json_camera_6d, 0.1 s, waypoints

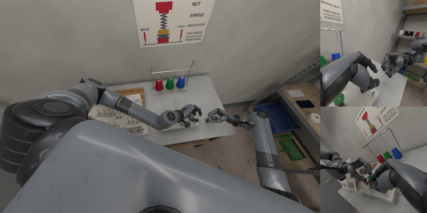R 275 78 623, -91 41 9, -35 -86 37, 0, tips 16 40 124, 24 49 124, 6 44 69, -13 42 61. L 219 61 626, 70 48 53, -39 88 -28, 8, tips 17 -29 123, 25 -63 125, 6 -44 75, -13 -40 67. Base. Head 22 62. Camera 741, 0 -47 -88
{"right": {"position": [0.275, 0.078, 0.623], "rotation": [-0.234, -0.304, -0.923, -0.354, -0.858, 0.372], "gripper": 0.000, "thumb": [0.016, 0.040, 0.124], "index": [0.024, 0.049, 0.124], "middle": [0.006, 0.044, 0.069], "ring": [-0.013, 0.042, 0.061]}, "left": {"position": [0.219, 0.061, 0.626], "rotation": [0.602, 0.015, -0.798, -0.390, 0.878, -0.278], "gripper": 0.008, "thumb": [0.017, -0.029, 0.123], "index": [0.025, -0.063, 0.125], "middle": [0.006, -0.044, 0.075], "ring": [-0.013, -0.040, 0.067]}, "base": [0.000, 0.000, 0.000], "head": [0.380, 1.083]}

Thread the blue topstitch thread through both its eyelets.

{"right": {"position": [0.275, 0.078, 0.622], "rotation": [-0.242, -0.293, -0.925, -0.357, -0.860, 0.366], "gripper": 0.000, "thumb": [0.017, 0.044, 0.123], "index": [0.023, 0.045, 0.123], "middle": [0.006, 0.044, 0.069], "ring": [-0.013, 0.041, 0.062]}, "left": {"position": [0.223, 0.062, 0.628], "rotation": [0.614, -0.014, -0.789, -0.372, 0.877, -0.305], "gripper": 0.008, "thumb": [0.017, -0.029, 0.123], "index": [0.025, -0.063, 0.125], "middle": [0.006, -0.044, 0.074], "ring": [-0.013, -0.040, 0.066]}, "base": [0.000, 0.000, 0.000], "head": [0.379, 1.082]}
